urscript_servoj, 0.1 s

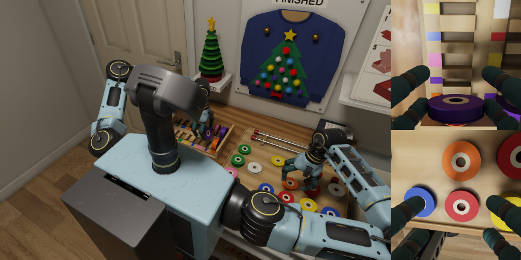R joints 83 83 -79 123 -81 86 -51, 385 -288 105, 1 19 -98, 2 -98 -19, 56, tips 18 -36 131, 19 36 131, -19 36 131, -19 -36 131. L joints 117 35 -119 103 -71 73 61, 464 131 99, 0 -2 -100, 100 3 0, 48, tips 19 32 131, 19 -32 131, -19 -34 131, -19 35 131. Torso joints 636. Base. Camera -216 -259 802, 63 40 -66, 51 -86 -4
servoj([1.4467, 1.4450, -1.3808, 2.1546, -1.4081, 1.5043, -0.8858]) # right
rq_move(126) # right
set_thumb([0.018, -0.036, 0.131]) # right
set_index([0.019, 0.036, 0.131]) # right
set_middle([-0.019, 0.036, 0.131]) # right
set_ring([-0.019, -0.036, 0.131]) # right
servoj([2.0349, 0.6178, -2.0788, 1.7983, -1.2334, 1.2677, 1.0597]) # left
rq_move(146) # left
set_thumb([0.019, 0.032, 0.131]) # left
set_index([0.019, -0.032, 0.131]) # left
set_middle([-0.019, -0.034, 0.131]) # left
set_ring([-0.019, 0.035, 0.131]) # left
set_torso([0.636])
set_base([0.000, 0.000, 0.0000])

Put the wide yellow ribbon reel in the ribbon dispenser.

servoj([1.4024, 1.5615, -1.4078, 2.2055, -1.5359, 1.5349, -0.9510]) # right
rq_move(127) # right
set_thumb([0.018, -0.036, 0.132]) # right
set_index([0.019, 0.037, 0.131]) # right
servoj([2.0341, 0.6165, -2.0790, 1.7965, -1.2338, 1.2678, 1.0595]) # left
rq_move(145) # left
set_middle([-0.019, -0.017, 0.128]) # left
set_ring([-0.019, 0.019, 0.129]) # left
set_base([0.000, 0.000, 0.0001])
